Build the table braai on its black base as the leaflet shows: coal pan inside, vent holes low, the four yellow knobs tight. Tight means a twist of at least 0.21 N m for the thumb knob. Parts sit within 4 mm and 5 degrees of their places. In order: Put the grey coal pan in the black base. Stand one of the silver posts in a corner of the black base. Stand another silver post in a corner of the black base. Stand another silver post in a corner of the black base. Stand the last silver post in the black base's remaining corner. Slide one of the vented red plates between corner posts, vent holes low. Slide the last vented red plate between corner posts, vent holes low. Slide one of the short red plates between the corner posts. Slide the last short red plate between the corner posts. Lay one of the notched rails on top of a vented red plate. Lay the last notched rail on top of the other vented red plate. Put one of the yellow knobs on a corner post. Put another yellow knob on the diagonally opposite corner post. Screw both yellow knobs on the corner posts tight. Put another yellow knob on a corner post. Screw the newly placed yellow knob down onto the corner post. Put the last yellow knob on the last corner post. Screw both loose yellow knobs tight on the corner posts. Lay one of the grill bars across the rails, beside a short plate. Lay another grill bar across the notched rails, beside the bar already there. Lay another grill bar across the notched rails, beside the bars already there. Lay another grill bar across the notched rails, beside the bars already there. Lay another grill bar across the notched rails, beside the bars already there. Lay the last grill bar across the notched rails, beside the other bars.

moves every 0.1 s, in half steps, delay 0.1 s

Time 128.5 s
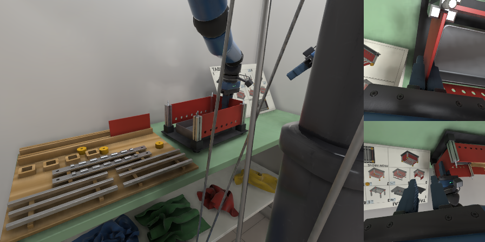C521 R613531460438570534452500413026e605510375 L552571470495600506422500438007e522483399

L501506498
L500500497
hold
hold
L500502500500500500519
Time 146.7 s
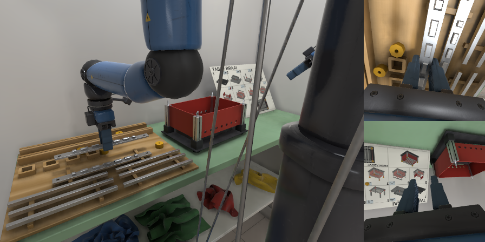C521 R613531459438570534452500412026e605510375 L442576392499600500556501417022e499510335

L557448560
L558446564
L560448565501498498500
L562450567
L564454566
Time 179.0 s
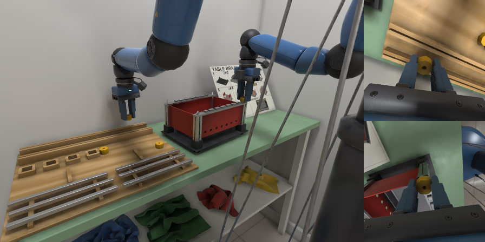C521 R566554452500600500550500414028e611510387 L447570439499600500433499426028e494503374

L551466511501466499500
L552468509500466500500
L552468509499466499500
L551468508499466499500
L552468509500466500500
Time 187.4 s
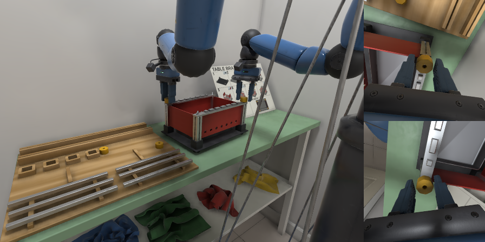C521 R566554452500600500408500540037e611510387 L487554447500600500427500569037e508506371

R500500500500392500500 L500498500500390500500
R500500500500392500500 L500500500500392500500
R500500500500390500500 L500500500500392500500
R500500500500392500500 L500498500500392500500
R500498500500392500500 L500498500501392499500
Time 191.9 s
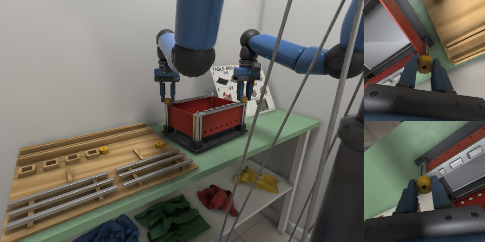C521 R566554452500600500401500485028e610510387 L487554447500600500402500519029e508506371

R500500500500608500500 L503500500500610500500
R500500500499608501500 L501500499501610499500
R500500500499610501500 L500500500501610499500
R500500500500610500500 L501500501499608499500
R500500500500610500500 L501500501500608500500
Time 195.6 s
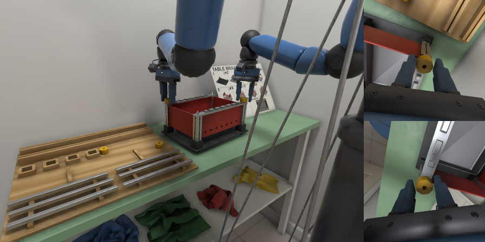C521 R566554452500600500408500540037e611510387 L487555447500600500427500568037e508506371

R501500499500390500500 L500500500500390500500
R501500499500392500500 L500500500500392500500
R500500500500392500500 L500498500500392500500
R500500500500390500500 L500498500500390500500
R500498500500390500500 L500500500500390500500
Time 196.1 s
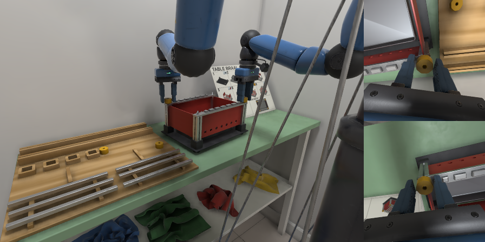C521 R566554452500600500426500433037e611510387 L487555447500600500408500461037e508506371

R500498500500392500500 L500500500500392500500
R500500500500392500500 L501500499500392500500
R500500500500392500500 L501500499500392500500
R500500500500392500500 L500500500500392500500
R499500499501390501500 L500498500500390500500
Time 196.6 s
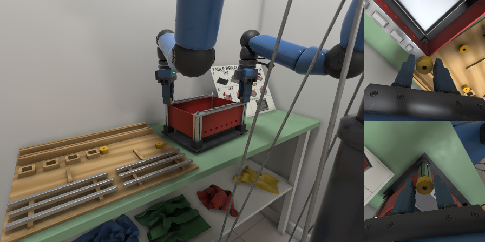C521 R566554452500600500521500402037e611510387 L487555447500600500487500401037e508506371

R499500499501390501500 L500498500500390500500
R501498499500392500500 L500500500500392500500
R500498500500392500500 L500500500500392500500
R500500500500390500500 L500500500500390500500
R500500500500390500500 L500498500500390500500
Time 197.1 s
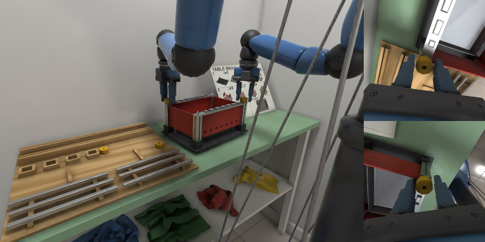C521 R566554452500600500595500469037e611510387 L487555447500600500579500439037e508506371

R500500500500392500500 L500498500500392500500
R500500500501416501500 L500500500500416500500
R500500500501460501500 L500500500500460500500
hold
hold
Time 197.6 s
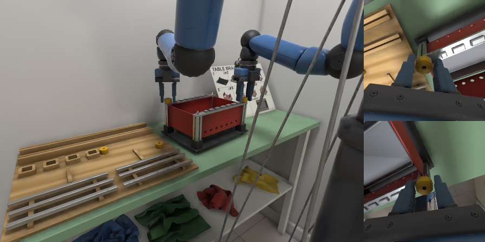C521 R566554452500600500593500538037e611510387 L487555447500600500600500505037e508506371

R501498499500502500463 L501500499500500500463
hold
R500500500
hold
hold
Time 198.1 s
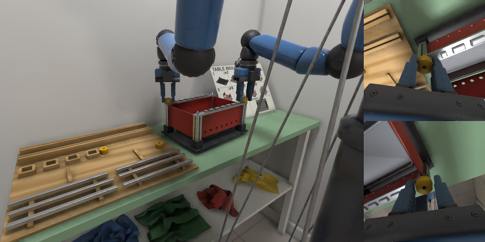C521 R566554452500600500593500537031e611510387 L487555447500600500600500505029e508506371

hold
R500498500500524500500 L500498500500526500500
R500500500500568500500 L500500500500570500500
R500500500500598500500 L500500500500600500500
R500500500500608500500 L500500500501608501500
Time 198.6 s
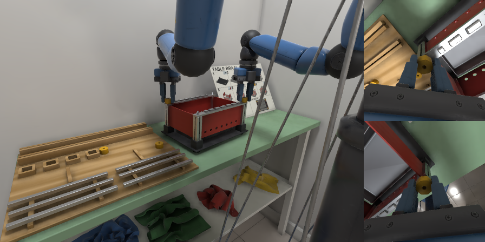C521 R566554452500600500600500504029e611510387 L487555447500600500595500470029e508506371

R500500500500610500500 L500500500501608501500
R500500500500610500500 L500500500500608500500
R500500500500608500500 L499500501500608500500
R500500500500608500500 L499500501501610499500
R500500500500608500500 L500500500503610500500
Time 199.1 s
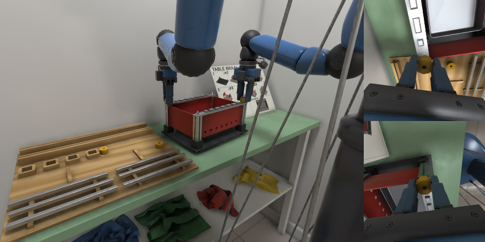C521 R566555452500600501553501415029e611510387 L487555447500600499522499402029e508506371

R500500500500610500500 L500500500503608500500
R500500500499610501500 L501500501501608499500
R500500500499608501500 L501500501501610499500
R500500500500608500500 L501500501501610499500
R500500500500610500500 L501500501501608499500
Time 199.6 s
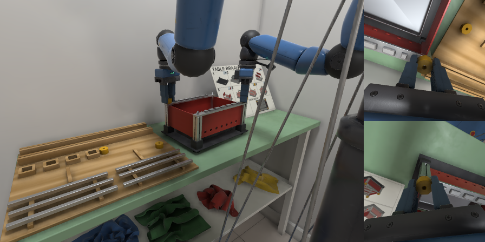C521 R566555452500600500454500411029e611510387 L487555447500600499426499432029e508506371

R500500500499610501500 L501500501501608499500
R500500500499610501500 L501500501501610499500
R500500500500608500500 L501500501501608499500
R500500500500608500500 L501500501501608499500
R500500500500608500500 L501500501501610499500
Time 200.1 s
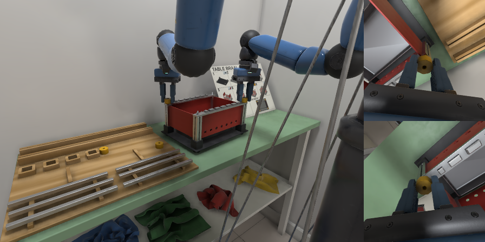C521 R566555452501600500400501496029e610510387 L487555447499600500404499529029e508506371

R500500500500608500500 L501500501500610497500
R500500500500610500500 L501500501500608497500
R500500500500610500500 L501500499501608499500
R500500500500608500500 L501500499501610499500
R501500499500608500500 L503500500500608500500
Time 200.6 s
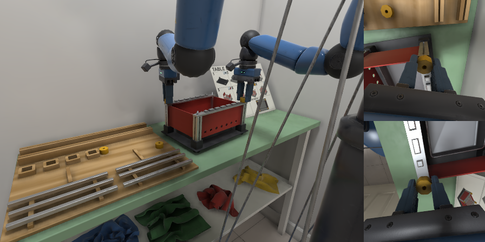C521 R566555452500600499446501584029e610510387 L487555447500600500477500597029e508506371

R501500499500610500500 L501500501500608500500
R500500500500610500500 L500500500499610499500
R500500500500608500500 L500500500500610500500
R500500500500608500500 L501500499500610500500
R500500500500584500500 L501500499500584500500
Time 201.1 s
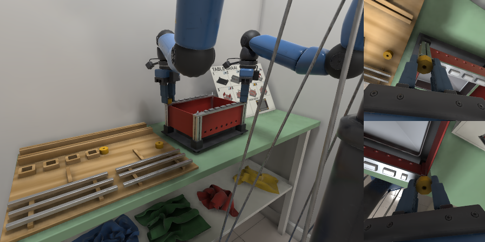C521 R566555452500600500546500589029e611510387 L487555447500600500573500568029e508506371

R500500500500540500500 L500500500500538500500
L500500500500510500500
hold
R500500500500500500500
R500500500500500500510 L500500500500500500510
R500500500500500500508 L500500500500500500509
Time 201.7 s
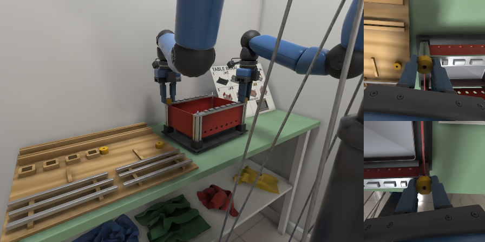C521 R566555452500600500569500573029e611510387 L487555447500600500589500545028e508506371

hold
hold
hold
hold
R501500499500474500500 L500498500500474500500
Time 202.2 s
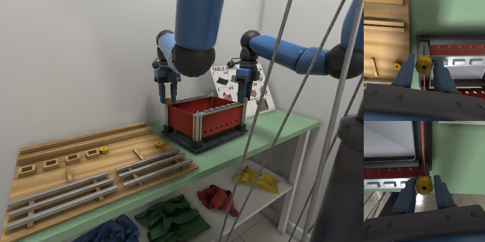C521 R566555452500600500569500573037e611510387 L487555447500600500589500545037e508506371

R501500499500430500500 L500498500500430500500
R500498500500402500500 L500500500500400500500
R500498500500392500500 L500500500500392500500
R500500500500390500500 L501500499500392500500
R500500500500392500500 L501500499500392500500
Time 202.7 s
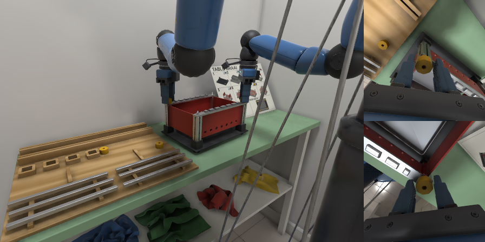C521 R566555452500600500509500600037e611510387 L487555447500600500542500591038e508506371

R500500500500392500500 L500500500500392500500
R500500500500392500500 L500498500500392500500
R500500500500392500500 L500498500500390500500
R500498500500392500500 L500500500500390500500
R500498500500390500500 L500500500500392500500
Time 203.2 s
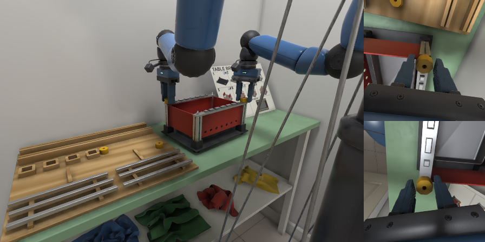C521 R566555452500600500413500550037e611510387 L487555447500600500434500575038e508506371

R500500500500390500500 L500500500500392500500
R500500500500392500500 L500500500500390500500
R501500499500392500500 L500500500500390500500
R501500499500390500500 L500498500500392500500
R500500500500392500500 L501498499500392500500
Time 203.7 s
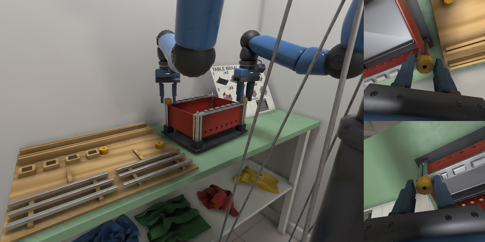C521 R566555452500600500414500450037e611510387 L487555447499600500402500481038e508506371

R500498500500392500500 L500500500501392499500
R500498500500390500500 L499500499501392499500
R500500500500390500500 L499500499500390500500
R500500500500392500500 L500500500500390500500
R500500500500392500500 L500498500500392500500
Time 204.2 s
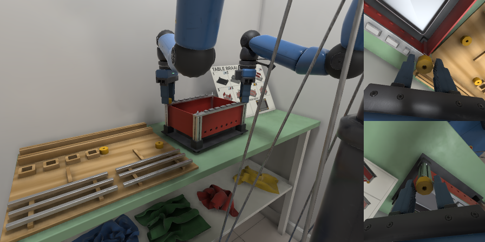C521 R566555452500600500501500400037e611510387 L487555447500600500467500406038e508506371

R500500500500392500500 L501498499500392500500
R500500500500392500500 L500500500500392500500
R500498500500390500500 L500500500500392500500
R499498499500390500500 L500498500500390500500
R499500499501392501500 L500500500500390500500
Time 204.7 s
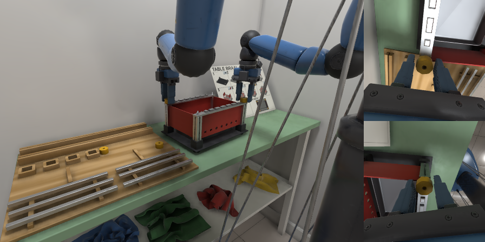C521 R566555452500600500587500450037e611510387 L487555447500600500565500424038e508506371

R500500500501392501500 L500500500500392500500
R501500499500392500500 L501500499500392500500
R501498499500416500500 L501498499500416500500
R500498500500460500500 L500500500500462500500
R500500500
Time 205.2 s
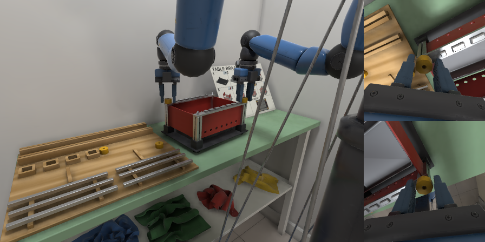C521 R566555452500600500593500537037e611510387 L487555447500600499600500503037e508506371

hold
R500500500500502500463 L500498500500500500463
hold
hold
hold
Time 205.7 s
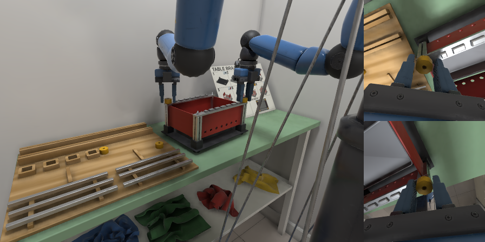C521 R566555452500600500593500537029e611510387 L487555447500600499600500504037e508506371

hold
hold
R500500500500524500500 L500500500500524500500
R500500500500568500500 L500500500500568500500
R500500500500600500500 L500500500500600500500
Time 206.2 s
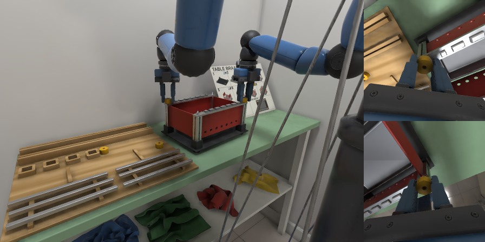C521 R566555452500600500597500523028e611510387 L487555447500600499599500490029e508506371

R500500500500608500500 L500500500501608499500
R500500500500608500500 L500500500501608499500
R500500500500610500500 L500500500501610501500
R500500500500610500500 L500500500501610501500
R500500500500608500500 L500500500501608499500
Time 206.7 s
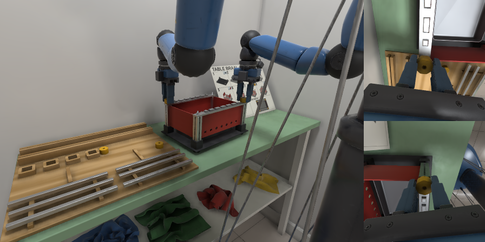C521 R566555452500600500570500428028e611510387 L487555447500600500542500409029e508506371

R500500500500608500500 L500500500501608499500
R500500500500610500500 L500500500501610499500
R500500500500610500500 L501500501500610500500
R500500500500608500500 L501500501500608500500
R500500500500608500500 L500500500501608499500
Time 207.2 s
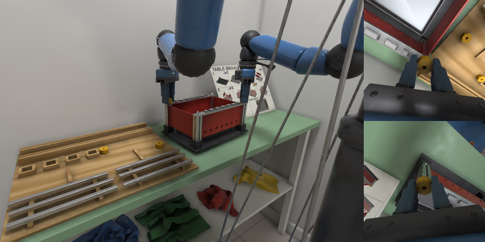C521 R566555452500600500473500404028e611510387 L487555447499600499443499418029e508506371

R500500500500610500500 L500500500501610499500
R500500500500610500500 L501500501501610499500
R500500500500608500500 L501500501500608500500
R500500500500608500500 L501500501501608499500
R500500500499610501500 L501500501500610497500
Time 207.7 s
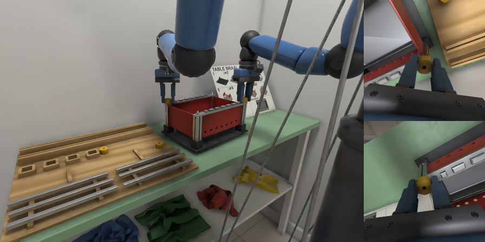C521 R566555452500600500403501475028e611510387 L487555447499600500400499508029e508506371

R500500500499610501500 L501500501500610500500
R500500500500608500500 L501500501500608500500
R500500500500608500500 L501500501500608497500
R500500500500610500500 L500502500500610497500
R500500500500610500500 L501502499500610500500
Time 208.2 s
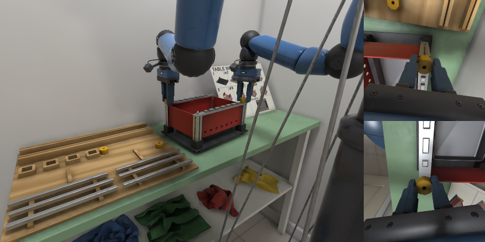C521 R566555452500600500430500571028e611510387 L487555447500600500457500590029e508506371

R500500500500608500500 L501502499500608500500
R500500500500608500500 L501502499500608500500
R500500500500610500500 L500502500500610500500
R500500500500610500500 L500502500500610500500
R500500500500608500500 L500502500500608500500
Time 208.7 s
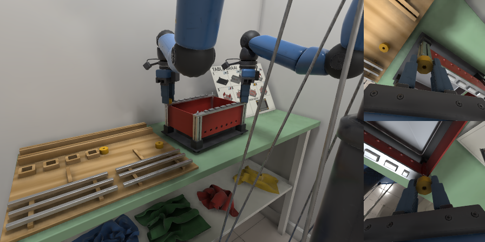C521 R566555452500600500526500596028e611510387 L487555447500600500557500582029e508506371

R500500500500584500500 L500502500500584500500
R500500500500540500500 L500502500500540500500
R500500500500510500500
hold
hold
